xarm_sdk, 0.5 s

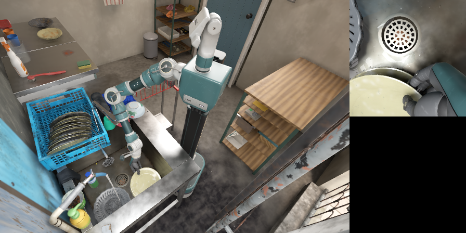R 389 -157 83, 28 73 -63, 0 -65 -76, 0, tips 17 57 118, 20 72 125, 4 70 124, -13 68 121, -28 73 109. Base. Camera 771 194 1251, -61 -26 -75, -48 87 9
arm.set_servo_cartesian([389.0, -157.5, 83.5, -129.4, -10.3, -12.3])
arm.set_gripper_position(0)
arm.move_thumb(16.6, 56.5, 118.0)
arm.move_index(20.4, 71.7, 124.6)
arm.move_middle(3.9, 70.2, 124.1)
arm.move_ring(-12.6, 68.0, 120.9)
arm.move_little(-27.7, 72.9, 109.5)
base.move(0.0, 0.0, 0.0)

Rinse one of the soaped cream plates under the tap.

arm.set_servo_cartesian([383.8, -162.2, 110.4, -132.5, -10.2, -16.1])
arm.move_thumb(18.4, 69.1, 111.1)
arm.move_index(20.9, 59.7, 121.6)
arm.move_middle(3.9, 63.2, 122.4)
arm.move_ring(-12.6, 65.3, 120.6)
arm.move_little(-27.8, 70.0, 109.5)
base.move(0.1, 0.0, 0.0)
